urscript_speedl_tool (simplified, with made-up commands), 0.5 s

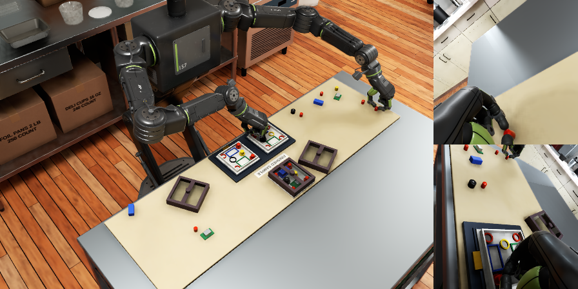R 137 1080 1101, 0 100 0, 100 0 2, 0, tips 17 40 107, 19 52 108, 7 43 74, -10 41 66, -21 39 60. L 626 1101 1267, 0 100 0, -78 0 63, 2, tips 18 -34 107, 19 -56 109, 7 -45 64, -10 -42 58, -21 -41 52. Base. Camera 1122, 0 72 70, 100 0 0

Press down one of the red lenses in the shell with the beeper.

right: speedl(in_tool([-0.001, 0.001, 0.034, 0.00, 0.00, 0.00]), a=5)
right: rq_move(255)
right: set_thumb([0.008, 0.033, -0.030])
right: set_index([0.011, -0.040, -0.031])
right: set_middle([0.000, 0.001, -0.010])
right: set_ring([0.000, 0.000, -0.010])
right: set_little([0.001, 0.003, -0.009])
left: speedl(in_tool([0.000, 0.001, -0.001, 0.00, 0.00, 0.00]), a=5)
left: rq_move(255)
left: set_thumb([0.000, 0.000, 0.000])
left: set_index([0.000, 0.000, 0.000])
left: set_middle([0.000, 0.000, 0.000])
left: set_ring([0.000, 0.000, 0.000])
left: set_little([0.000, 0.000, 0.000])
set_base([0.000, 0.000, 0.000])
